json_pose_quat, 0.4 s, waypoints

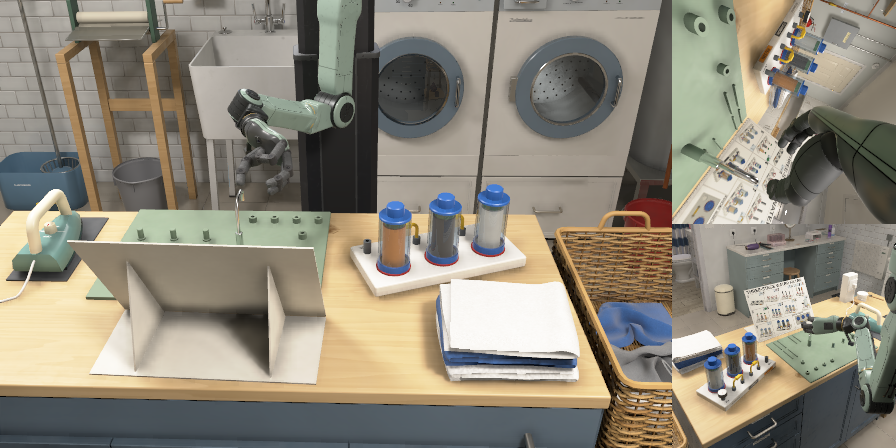R 580 -213 1044, 89 -36 -29, 37 93 0, 54, tips 19 19 148, 31 93 150, 8 93 150, -13 48 79. Camera 1926 -94 1725, -86 3 -51, 5 100 -2
{"arm": {"position": [0.580, -0.213, 1.044], "rotation": [0.585, 0.152, 0.788, -0.116], "gripper": 0.054, "thumb": [0.019, 0.019, 0.148], "index": [0.031, 0.093, 0.150], "middle": [0.008, 0.093, 0.150], "ring": [-0.013, 0.048, 0.079]}}

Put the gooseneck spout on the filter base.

{"arm": {"position": [0.585, -0.244, 0.966], "rotation": [0.612, 0.154, 0.766, -0.122], "gripper": 0.055}}
